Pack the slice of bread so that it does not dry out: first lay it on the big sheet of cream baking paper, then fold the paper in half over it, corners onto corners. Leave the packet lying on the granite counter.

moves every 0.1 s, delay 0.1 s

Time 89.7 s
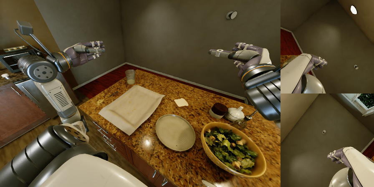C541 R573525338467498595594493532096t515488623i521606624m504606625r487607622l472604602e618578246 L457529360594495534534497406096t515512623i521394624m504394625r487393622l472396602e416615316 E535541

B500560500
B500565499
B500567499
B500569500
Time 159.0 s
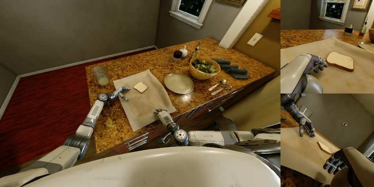C553 R529662320477584549465446576027t515524625i521568626m504566626r487567622l472567609e623598267 L473666372578563505490520402087t515504624i521403625m504403625r488402622l472401605e423627267 E491553

R500500499501500500500t500505500i500494500m500494500r500494500l500495500 Lt483500497
Rt500505500i500494500m500494500r500494500l500495500
R500501499t500506500i500494500m500494500r500494500l500496500
Rt500505500i500494500m500494500r500494500l501496500
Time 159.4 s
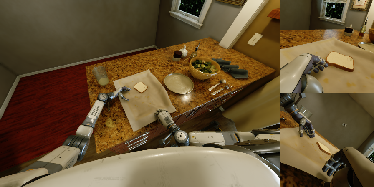C553 R529662320477584550465445576014t515530625i521561626m504558626r487560622l472561609e623598267 L473666372578563505490520402087t515504624i521403625m504403625r488402622l472401605e423627267 E491553

R501500499t500506500i500494500m500494500r500494500l501495500 Lt483500498
Rt500506500i500494500m500494500r500494500
R500500499501500501500t500506500i500494500m500494500r500494500l500496500
R500501499t500506499i500494499m500494499r500494500l500496500
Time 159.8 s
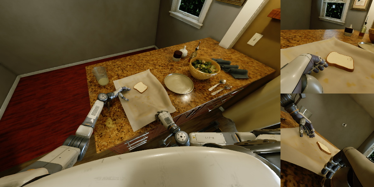C553 R529661319477583551465444575000t515537625i521554626m504551626r487552622l473556609e623598266 L473666372578563505490520402086t515504624i521403625m504403625r488402622l472401605e423627267 E491553

R500501499t500506499i500493498r500495499l500496500
R500498500t500507500l500496500
R500490501503500501500t500505499i500498499l500496500
R499481503506500503500t501512496i499494498m501495498r500499500
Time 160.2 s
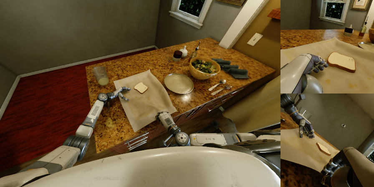C553 R530660318476582552465443574000t515538626i521551626m504549626r487548621l472551609e624597265 L473666372578563505490520402086t515504624i521403625m504403625r488402622l472401605e423627267 E491553

R497476505505500502500t501519493i499490497m501494497
R497474507t502521492i499489496m501493497e504491506
R496474510e504490508
R495475511e503491507
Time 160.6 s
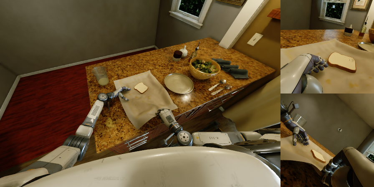C553 R529648321474579556467439572000t515542625i522551626m504548626r487547621l472549609e625593267 L473665372578563505490520402086t515504624i521403625m504403625r488402622l472401605e423627267 E491553

R495477510 Lt484500498
R496480509
R497488507
hold
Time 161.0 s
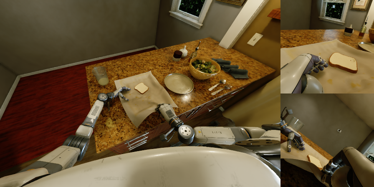C553 R527640324474579556466439572000t515542625i522551626m504548626r487547621l472549609e626591269 L473666372578563505490520402086t516503625i521403625m504403625r488402622l472401605e423627267 E491553

R499500502
hold
hold
Lt484501497
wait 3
Lt485500498
R499497503
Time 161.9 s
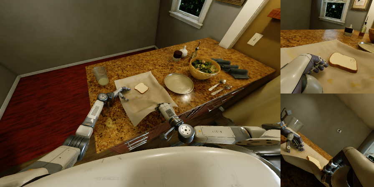C553 R527640324474579556467439572000t515542625i522551626m504548626r487547621l472549609e626591269 L473666372578563505490520402087t516504624i521403625m504403625r488402622l472401605e423627267 E491553

R497487508
R494478513
R492474517
R491474520
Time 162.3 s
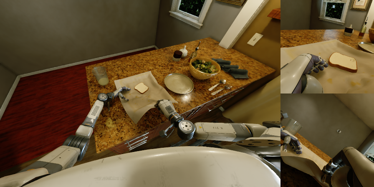C553 R525632328474579556467439572000t515542625i522551626m504548626r487547621l472549609e626590272 L473666372578563505490520402086t516504624i521403625m504403625r488402622l472401605e423627267 E491553

R490475522 Lt485501498
R489476523
R488478524e492500519
R488480524e491500520
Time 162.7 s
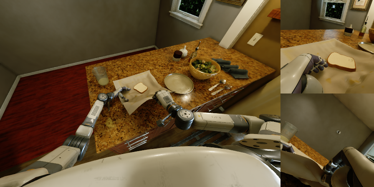C553 R521622337474579556466439572000t515542625i522551626m504548626r487547621l472549609e623590279 L473666372578563505490520402086t516504624i521403625m504403625r488402622l472401605e423627267 E491553

R490483523e492500518
R492488518 Lt486500498
R495494510 Lt486500499
hold
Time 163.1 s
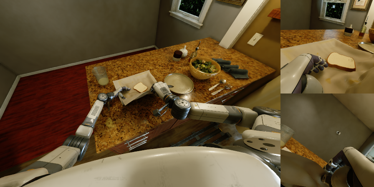C553 R518616344475579556466439572000t515542625i522551626m504548626r487547621l472549609e620590284 L473665372578563505490520402086t516504624i521403625m504403625r488402622l472401605e423627267 E491553

hold
hold
hold
hold
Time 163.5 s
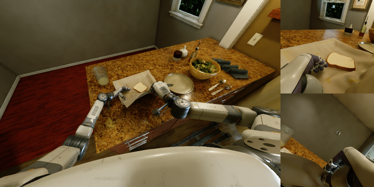C553 R518616344475579556467439572000t515542625i522551626m504548626r487547621l472549609e620590284 L473665372578563505490520403086t516503625i521403625m504403625r488402622l472401605e423627267 E491553

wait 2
Lt486501497
R498498505
R494493514
R490489524498500500500
R487489530494500498500 Lt487501498
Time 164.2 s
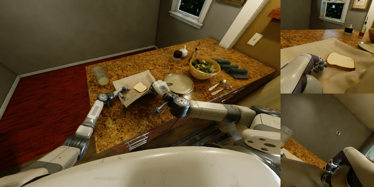C553 R516614348474579556467439572000t515542625i522551626m504548626r487547621l472549609e618590288 L473665372578563505490520403086t516504624i521403625m504403625r488402622l472401605e423627267 E491553

R485490532491500495500
R485491532488500494500e478488535
R485492531486500494500e477485535 L498503500t486501499
R486494529487500494500e477486531 L497493502
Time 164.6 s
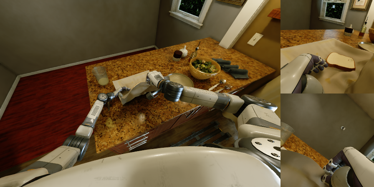C553 R510610360480588544463452580000t515542625i522551626m504548626r487547621l472549609e609586302 L473666372578563505490520403086t516504624i521403625m504403625r488402622l472401605e423627267 E491553

R489496523490500495500 L493485508t486500499
R494498512 L487484516t492500499
R498499503498500500500 L482488523t506499501
L480493526t511500501
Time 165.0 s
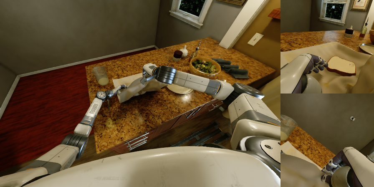C553 R507609367485593533461464585000t515542624i522551626m504548626r487547621l472549609e604583307 L469661376577563505490521403087t503504623i521403625m504403625r488402622l472401605e422624271 E491553

R502500499500500500500 L481500524t511500501
R501501500 L487510516
L494517507
L499519501
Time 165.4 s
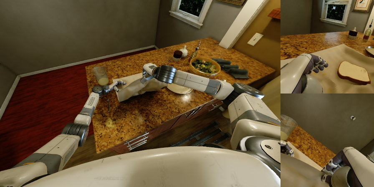C553 R507609367485593532461464585000t515542624i522551626m504548626r487547621l472549609e604583307 L462662384577563505489521403087t515504624i521403625m504403625r488402622l472401605e424618281 E491553

L500516500
hold
L501506499t496499500
L501506499t495499500
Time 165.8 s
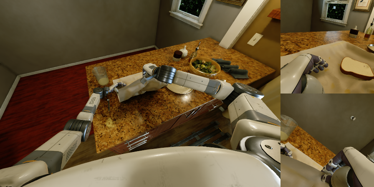C553 R507609367485593533461464585000t515542624i522551626m504548626r487547621l472549609e604583308 L462666385578563505489521403087t519504624i521403625m504403625r488402622l473401605e426616284 E491553

Lt494499500
Lt492499500l499501500
Lt491499500
hold
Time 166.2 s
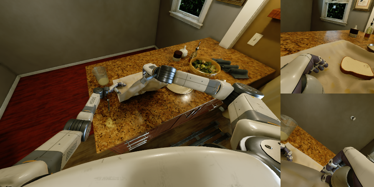C553 R507609367485593532461464585000t515542624i522551626m504548626r487547621l472549609e604583308 L462666385578563505489521403086t520504624i521403625m504403625r488402622l473402605e426616284 E491553

Lt490499500l500502501
Lt489499499
Ll500503502
Lt488499499l500502501
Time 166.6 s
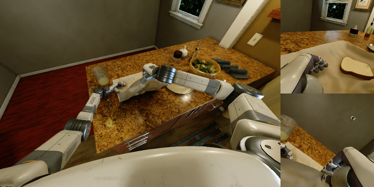C553 R507609367485593532461464585000t515542624i522551626m504548626r487547621l472549609e604583308 L462666385578563505489520403087t519504624i521403625m504403625r488402622l473404606e425616284 E491553

Lt487498499l499500500
Ll499499499
Lt487498499l499496498
Lt486498499l499495497
